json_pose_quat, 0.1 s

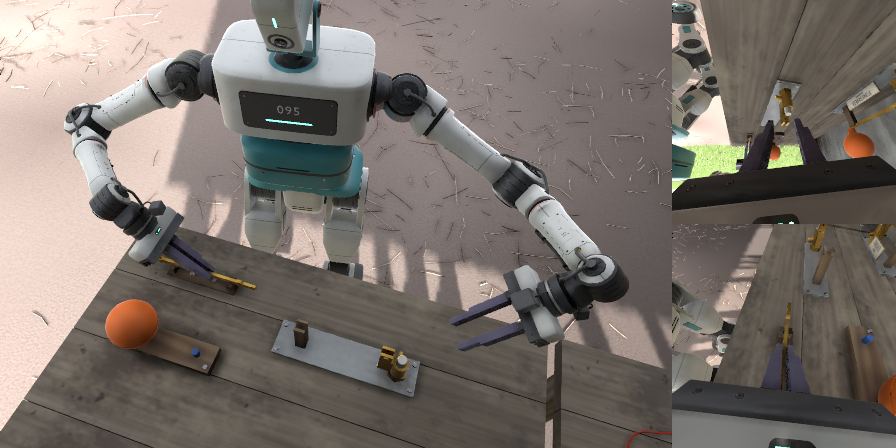R 381 -168 46, 13 67 -73, 98 -18 0, 7. L 510 391 175, 18 -70 -70, 97 25 0, 39. Base. Camera 862 163 972, -58 -4 -81, -12 99 4
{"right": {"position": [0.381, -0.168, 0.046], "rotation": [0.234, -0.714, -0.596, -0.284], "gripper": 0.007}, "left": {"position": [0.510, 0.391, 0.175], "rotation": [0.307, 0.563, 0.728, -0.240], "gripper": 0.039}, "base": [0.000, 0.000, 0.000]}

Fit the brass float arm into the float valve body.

{"right": {"position": [0.391, -0.141, 0.070], "rotation": [0.235, -0.713, -0.596, -0.285], "gripper": 0.000}, "left": {"rotation": [0.307, 0.564, 0.727, -0.241]}}
